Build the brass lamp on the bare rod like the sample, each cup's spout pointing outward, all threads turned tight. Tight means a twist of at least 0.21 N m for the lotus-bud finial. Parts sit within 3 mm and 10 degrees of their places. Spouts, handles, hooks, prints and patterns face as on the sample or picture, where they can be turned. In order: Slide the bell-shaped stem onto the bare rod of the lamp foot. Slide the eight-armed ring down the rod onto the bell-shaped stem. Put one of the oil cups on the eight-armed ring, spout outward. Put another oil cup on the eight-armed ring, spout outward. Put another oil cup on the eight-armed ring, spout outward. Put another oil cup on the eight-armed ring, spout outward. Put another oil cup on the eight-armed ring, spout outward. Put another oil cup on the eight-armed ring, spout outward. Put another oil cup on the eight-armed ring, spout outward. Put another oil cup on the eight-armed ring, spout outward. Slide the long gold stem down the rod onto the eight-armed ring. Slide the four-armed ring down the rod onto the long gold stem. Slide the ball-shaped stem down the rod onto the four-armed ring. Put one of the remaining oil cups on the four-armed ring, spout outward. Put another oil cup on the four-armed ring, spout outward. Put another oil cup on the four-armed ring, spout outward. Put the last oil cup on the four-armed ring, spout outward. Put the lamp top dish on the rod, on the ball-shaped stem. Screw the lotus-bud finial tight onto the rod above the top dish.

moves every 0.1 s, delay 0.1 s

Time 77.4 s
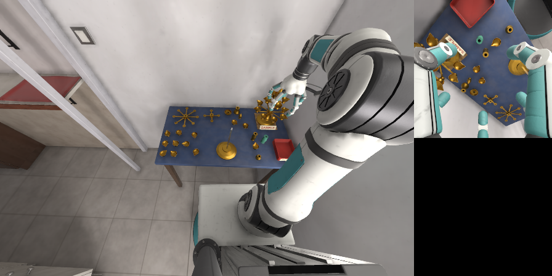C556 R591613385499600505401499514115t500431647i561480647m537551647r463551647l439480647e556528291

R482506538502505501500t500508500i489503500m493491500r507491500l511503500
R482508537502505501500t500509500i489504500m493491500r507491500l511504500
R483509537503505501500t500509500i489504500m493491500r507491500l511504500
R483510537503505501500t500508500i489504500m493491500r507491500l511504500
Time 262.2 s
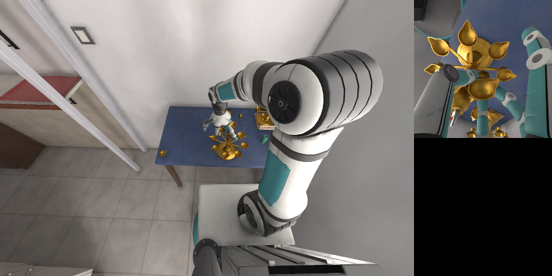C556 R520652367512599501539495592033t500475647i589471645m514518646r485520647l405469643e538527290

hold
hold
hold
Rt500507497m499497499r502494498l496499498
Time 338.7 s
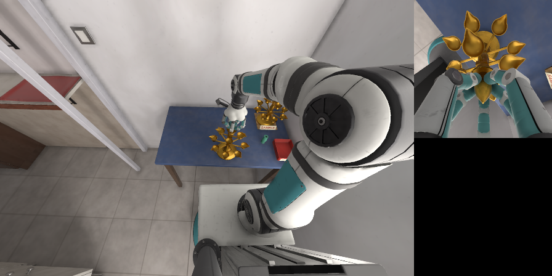C556 R534638364501600499600499492021t500482646i517493646m513514647r491517646l482496646e545524277

R501499499500526500500
R501499499500525500500i484511489m480488487r507480489l521498488
R501499499500517500500
R501499499501507500500
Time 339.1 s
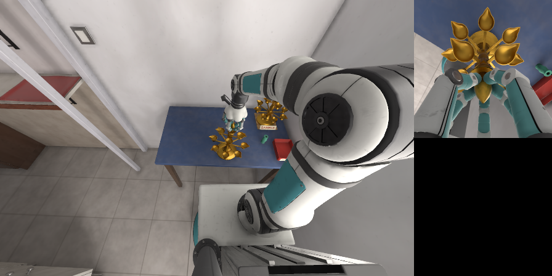C556 R534638364500600499592499460021t500482646i517493646m513514647r491517646l482496646e545524277

Ri485512490m479489488r506480489l522497489
R501499499500501500500
Rr505479489l522496489
Rt500512494i487510491m482490489r506483491l519497490
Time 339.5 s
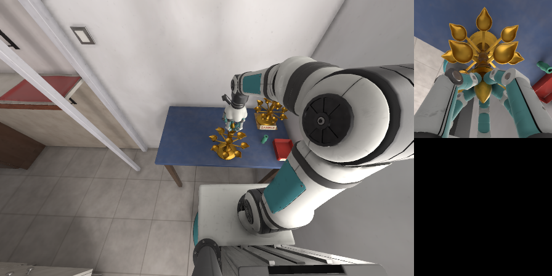C556 R534638364501600499591499460021t500482646i517493646m513514647r491517646l482496646e545524277

Rt500505498i495505497m493495497r502492497l508499497
Rt500499500i501500500m501500500r500501500l500501500
Rm500501500l499500500
Rr499500500
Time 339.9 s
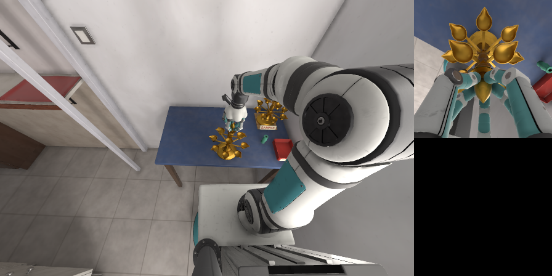C556 R534638364501600499591499459025t500480647i518492646m515514647r490519647l480497647e545524277

Rt500500499i500500499m499501499r499500499l500499499
R501499499t500498499i502500499m500502499r498501499l498498499
Rt500493500i506499500m502506500r496504500l495496500
Rt500493500i508499501m502508500r495504500l494496500
Ri505500501m501506500r496502500l496497500
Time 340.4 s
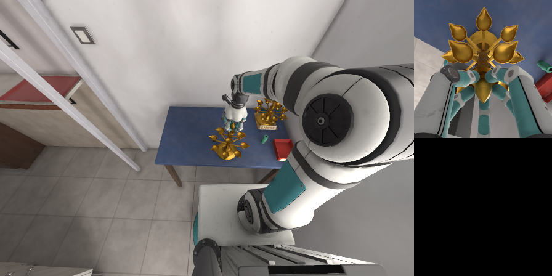C556 R534638364501600499591499459035t500474646i523491646m516519647r487521646l476493646e545524277

Rm500502500
hold
hold
R501493499t500497500i504499500m502503500r497503500l497499500
R501486499t500493500i507498500m504506500r495506500l494498500
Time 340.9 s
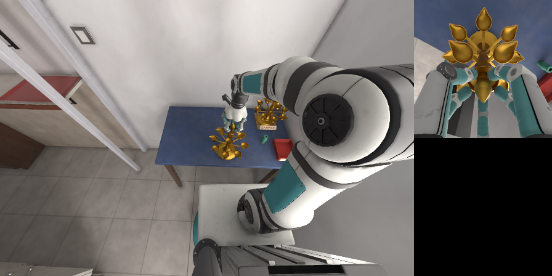C556 R534637364501600499591499459039t500472646i526491646m516522647r484522646l474492646e545524276

R501480499t500490500i510497500m506508500r494508500l491497500
R501478500t500489500i511497500m507509500r493509500l489496500
R501478503t500489500i511497500m507510500r493509500l489496500
R500481509t500489500i511497500m507510500r493510500l489496500
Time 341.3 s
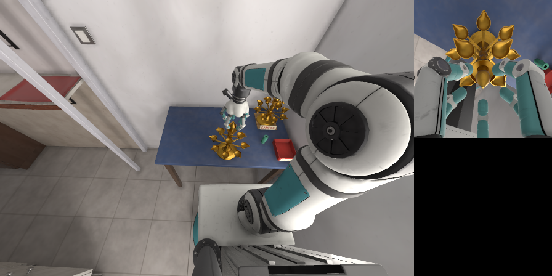C556 R534628364501600499591499459065t500459646i538488646m524532647r476532646l462488646e545523273

R498487519t500491500i510497500m506509500r494509500l490497500
R497493527
R497495532t500497500m502503500
R497495532i502499500
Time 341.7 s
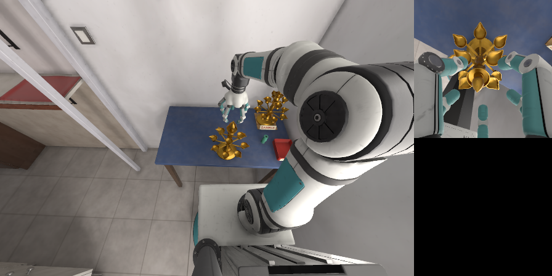C556 R532624375501600499591499459084t500450646i547485646m529540647r471540646l453485646e544525282

R498496524
R499497515
R500498507
R501499501
